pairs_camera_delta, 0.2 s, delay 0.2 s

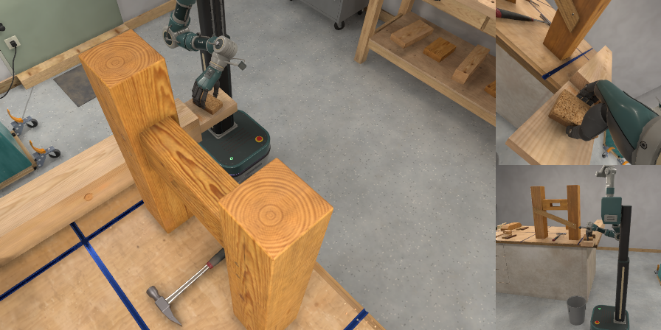R -158 -254 1624, -11 69 71, -60 53 -60, 58, tips 14 9 124, 21 82 125, 4 82 126, -13 83 122, -28 78 109. Camera 2204, -1 -57 -82

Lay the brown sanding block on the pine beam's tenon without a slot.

position x=+0 y=+0 z=+0 grip=+8 thumb thumb_x=+0 thumb_y=-5 thumb_z=+0 index index_x=+0 index_y=+5 index_z=+0 middle middle_x=+0 middle_y=+4 middle_z=+0 ring ring_x=+0 ring_y=+5 ring_z=+0 little little_x=+0 little_y=+5 little_z=+0
